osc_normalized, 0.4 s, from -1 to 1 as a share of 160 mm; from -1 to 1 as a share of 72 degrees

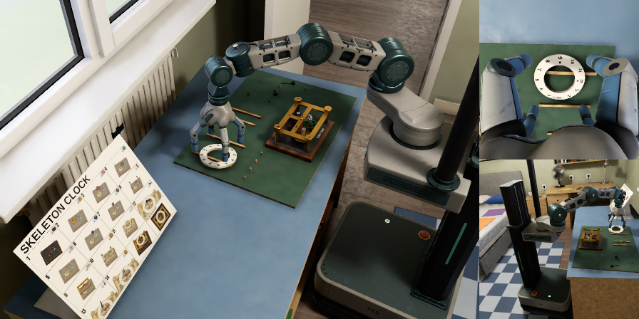R 627 269 78, -1 11 -99, 75 -66 -8, 132, tips 0 -76 158, 76 0 158, 0 76 158, -76 0 157. Base. Camera -13 1253 1139, 35 -62 -70, -87 -49 0

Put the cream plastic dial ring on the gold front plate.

[0.000, 0.001, -0.040, -0.001, -0.001, -0.009, -0.66, 0.000, 0.000, 0.000, 0.000, 0.000, 0.000, 0.000, 0.000, 0.000, 0.000, 0.000, 0.000, 0.000, 0.000, 0.000]
